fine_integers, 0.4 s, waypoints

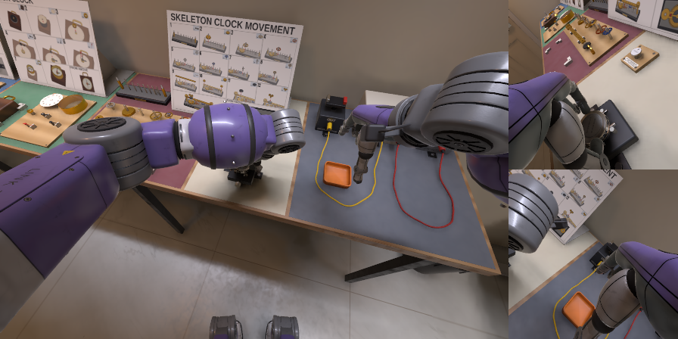R 411 -191 990, 0 0 -100, 100 0 0, 72, tips 15 -12 123, 15 106 124, 6 44 75, -10 40 66. L 485 35 828, 1 0 -100, -34 -94 -1, 25, tips 17 -20 106, 17 -74 107, 6 -44 63, -10 -43 56. Base. Camera 155 0 1307, 56 0 -83, 0 -100 0
41096,-19130,99001,22211,22213,8,7191,1509,-1230,12299,1545,10552,12378,623,4370,7451,-1005,4037,6602,48532,3456,82826,-30892,5471,-115,2456,1694,-1967,10616,1658,-7408,10725,627,-4439,6291,-1015,-4268,5567,0,0,0

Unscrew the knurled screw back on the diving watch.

41113,-19111,98995,22212,22212,2,7183,1492,-1200,12307,1566,10565,12421,644,4360,7518,-1012,4037,6656,48582,3692,83166,-29031,11947,-4,2797,1536,-1734,10637,1649,-7669,10742,629,-4444,6288,-1013,-4271,5560,0,2,0
